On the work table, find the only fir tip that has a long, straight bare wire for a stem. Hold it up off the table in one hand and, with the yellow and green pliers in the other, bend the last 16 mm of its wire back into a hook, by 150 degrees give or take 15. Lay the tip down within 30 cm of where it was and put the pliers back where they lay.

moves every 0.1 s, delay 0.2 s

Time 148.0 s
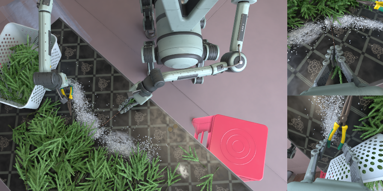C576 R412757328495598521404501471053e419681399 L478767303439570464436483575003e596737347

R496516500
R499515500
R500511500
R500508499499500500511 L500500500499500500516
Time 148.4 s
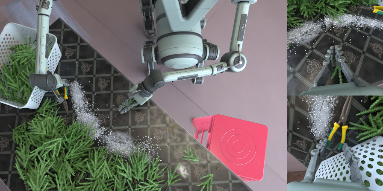C576 R405765329493598521407501464053e418683398 L478768303439570464436483575003e597737347

hold
R501501500 L500500500500500500500
hold
hold
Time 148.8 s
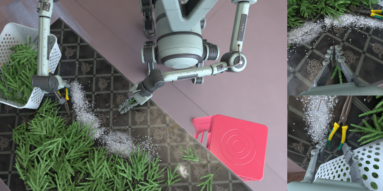C576 R405769329492598520407500464054e418684398 L478768303439570463436484575004e597737347

hold
hold
hold
R500493500 L501493500
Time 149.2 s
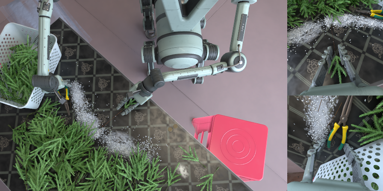C576 R405769329492598520407500464064e418684398 L478768303439570463436483575022e597737347

R500485501 L503484501
R504477505 L505473503
R510472510e495501517 L507466504500500500540
R517469516e493505522 L510460506500500500540
